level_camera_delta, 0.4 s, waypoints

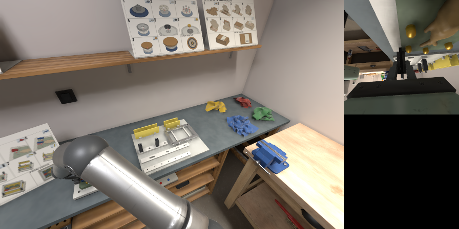R -299 665 387, 71 63 32, -41 0 91, 21. Base. Camera 1604, 0 60 80, 100 0 0

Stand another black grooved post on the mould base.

R500514500501500500479 B500500500
